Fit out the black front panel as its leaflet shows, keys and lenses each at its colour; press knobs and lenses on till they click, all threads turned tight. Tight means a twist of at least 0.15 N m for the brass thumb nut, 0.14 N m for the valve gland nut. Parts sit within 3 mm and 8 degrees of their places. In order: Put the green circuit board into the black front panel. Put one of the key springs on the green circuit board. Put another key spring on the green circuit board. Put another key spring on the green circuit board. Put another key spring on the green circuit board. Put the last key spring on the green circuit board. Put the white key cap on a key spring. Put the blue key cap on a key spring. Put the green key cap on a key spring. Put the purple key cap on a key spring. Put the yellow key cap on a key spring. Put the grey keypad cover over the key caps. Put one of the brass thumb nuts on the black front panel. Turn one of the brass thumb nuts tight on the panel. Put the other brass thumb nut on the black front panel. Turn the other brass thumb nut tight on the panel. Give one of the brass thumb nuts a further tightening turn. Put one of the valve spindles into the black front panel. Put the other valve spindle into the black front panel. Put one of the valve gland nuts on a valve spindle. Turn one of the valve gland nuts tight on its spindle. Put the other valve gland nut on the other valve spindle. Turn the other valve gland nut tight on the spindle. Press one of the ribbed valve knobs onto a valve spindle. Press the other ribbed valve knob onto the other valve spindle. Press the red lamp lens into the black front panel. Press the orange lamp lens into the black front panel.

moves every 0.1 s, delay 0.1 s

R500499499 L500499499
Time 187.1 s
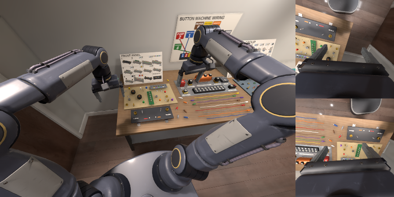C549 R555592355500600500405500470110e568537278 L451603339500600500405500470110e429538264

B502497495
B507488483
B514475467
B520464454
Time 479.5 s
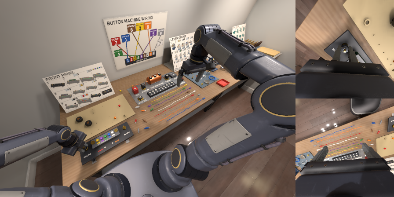C549 R555591356500600500405500470110e568537279 L404664291500600500540500592021e394548239

L500499499500549501500
L500499499500531500500
L500499499500512500500
hold
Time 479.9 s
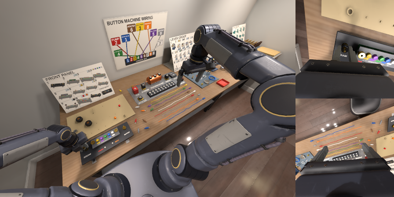C549 R555591356500600500405500470110e568537279 L403664291500600500576500566022e393549238

hold
L500499499500502500511
hold
hold
hold
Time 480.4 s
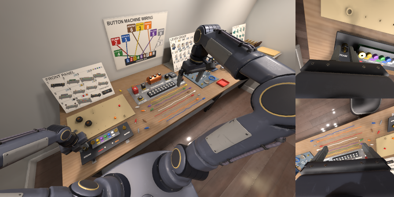C549 R555591356500600500405500470110e568537279 L403664291500600500576500565033e393549238

hold
hold
hold
L501485499
L499472500501498500506
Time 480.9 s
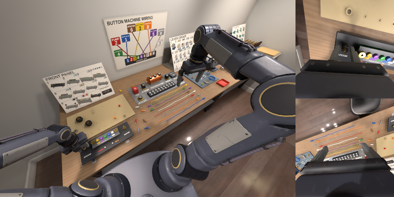C549 R555591356500600500405500470110e568537279 L404662291500600500577500564033e395548236

L491470507500485500500
L482477516500471500500e502498499
L476488522500462500500
L473496523500458500500
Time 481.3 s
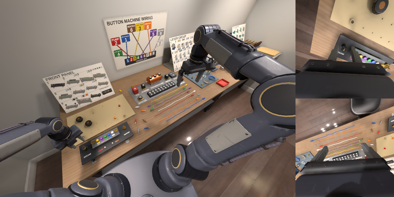C549 R555591356500600500405500470110e568537279 L397652298500600500548500588039e397546235

L473499524500457500500
L473499524500457500500
L473499524500457500500
L472500524500456500500
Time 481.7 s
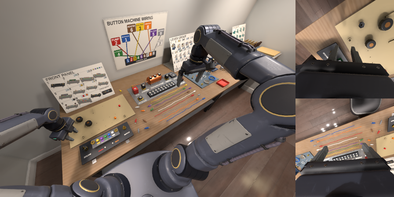C549 R555591356500600500405500470110e568537279 L385652309501600500485500599039e391551243

L473501524500457501500
L474504524500458501500
L477515520501463500500e486518521
L482527516501470500500
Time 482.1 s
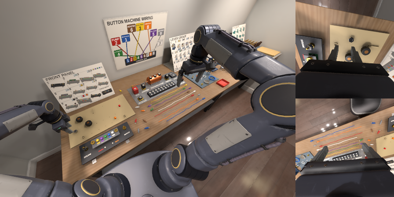C549 R555591356500600500405500470110e568537278 L374655319501600500431500573039e386557252

L489530509500482501500
L496524503500493501500
L500513500
hold
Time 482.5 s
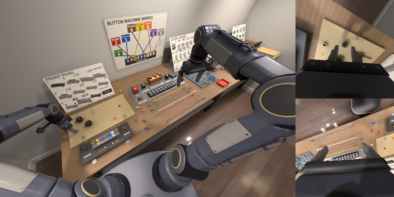C549 R555591355500600500405500470110e568537278 L371665321500600500420500560039e383562258

hold
hold
L500507499
L500516499500501500500
L500519500500502500500
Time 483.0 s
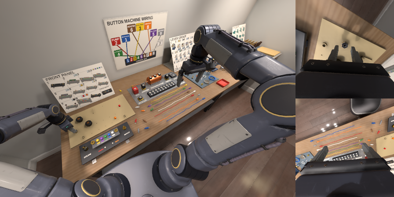C549 R555591356500600500405500470110e568537278 L371668321500600500420500560039e382564259

L500515500
L500509500
hold
hold
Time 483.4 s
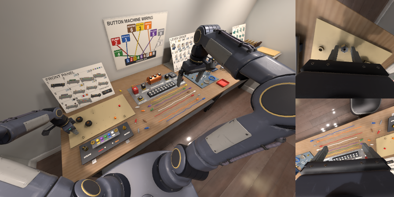C549 R555591355500600500405500470110e568537278 L371674322500600500421500562039e381567261

L500499499500500500461
hold
hold
L501499499
hold
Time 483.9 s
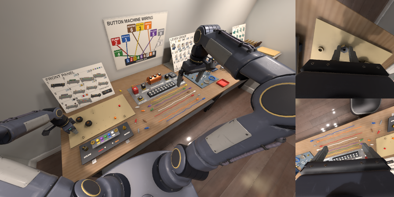C549 R555591355500600500405500470110e568537278 L370674322500600500421500562021e380567261

hold
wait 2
L500484499
L501469499
L507457500501496500500
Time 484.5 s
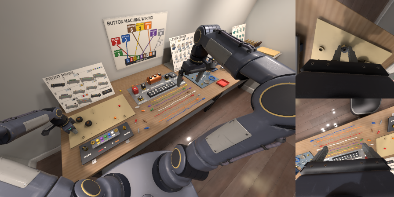C549 R555591355500600500405500470110e568537278 L371669321500600500421500562021e382563258

L516453500500491500500
L530463500500484500500
L544476502500476500500
L552488502500471499500e517486502
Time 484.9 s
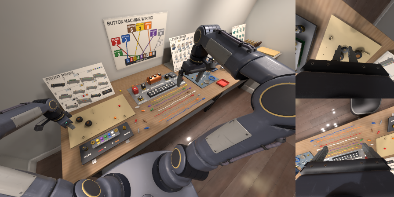C549 R555591356500600500405500470110e568537278 L380653322499600501411499546021e391553255

L554496502500469499500e515490505
L554499501500469500500e515491509
L555500501500469500500e516492511
L555499501500468499500
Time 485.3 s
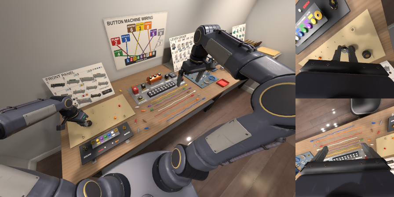C549 R555591356500600500405500470110e568537278 L403651323499600500400499502021e398549258

L553500501500469499500
L555499502500468499500
L555500502500468499500
L553500501500469500500
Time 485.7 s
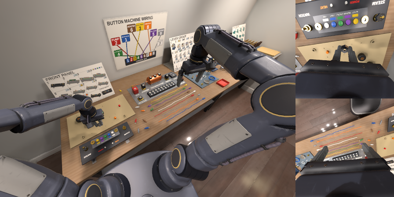C549 R555591356500600500405500470110e568537278 L427651324500600500410500457021e406546265

L555499501501468500500
L554499501501469500500
L550501501500471499500
L537507501500478499500
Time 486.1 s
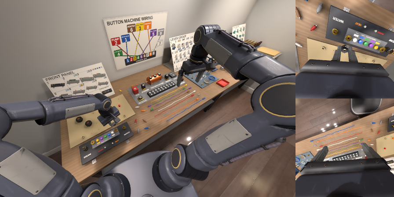C549 R555591356500600500405500470110e568537278 L450651324499600500438500421021e418545273

L520513501500488499500
L508512500501495499500
L502507499501498500500
hold
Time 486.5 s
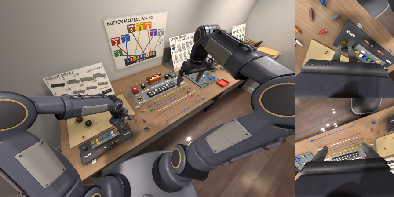C549 R555591355500600500405500470110e568537278 L458656325500600500452500412021e422546277

hold
L499500499
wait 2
L500499499
L500500499
L500502499
L500506499e497505506
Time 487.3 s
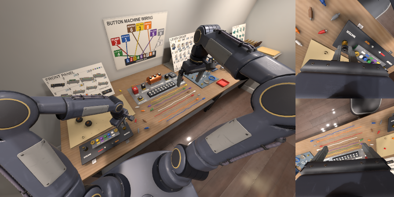C549 R555591356500600500405500470110e568537278 L458656325500600500453500412021e422546278

L500510499e497506508
L499511499e500505508
L500511498e502504508
L500508499e502503506
